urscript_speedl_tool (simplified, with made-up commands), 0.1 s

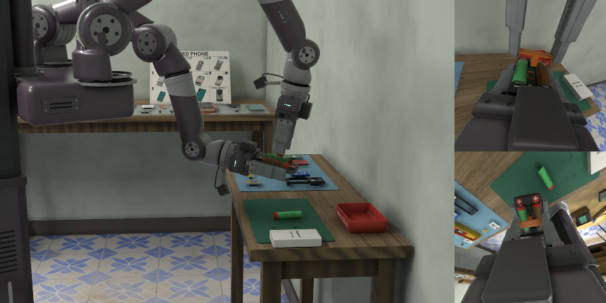R 131 307 1396, -18 98 6, -30 0 -95, 47. L 135 367 1393, 93 19 -30, -30 -1 -95, 61. Base. Camera 467, 0 22 97, 100 0 0

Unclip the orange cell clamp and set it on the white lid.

right: speedl(in_tool([0.055, 0.148, -0.049, -0.06, 0.18, -0.26]), a=5)
right: rq_move(155)
left: speedl(in_tool([0.000, 0.000, 0.000, 0.00, 0.00, 0.00]), a=5)
left: rq_move(116)
set_base([0.000, 0.000, 0.00])
